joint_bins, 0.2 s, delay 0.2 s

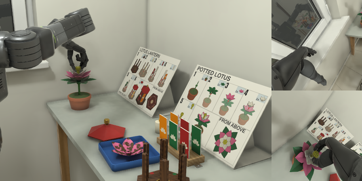R joints 102 25 -112 65 -111 83 -81, 638 -268 216, 0 -1 -100, 53 -85 0, 24, tips 14 29 124, 25 67 125, 6 68 125, -9 40 61, -21 39 55. L joints 91 61 -60 126 74 -97 60, 411 238 356, 0 0 -100, -100 0 0, 96, tips 15 12 123, 21 -106 124, 4 -106 125, -13 -107 122, -28 -104 102. Torso joints 333. Camera -967 -557 591, 95 0 -30, 0 -100 0

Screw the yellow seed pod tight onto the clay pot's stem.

125 146 134 132 147 87 45 70 129 128 128 128 128 128 128 128 128 128 128 129 128 128 129 127 128 128 128 128 129 128 255 128 128 128 128 128 128 128 128 128 128 128 128 128 128 128 129
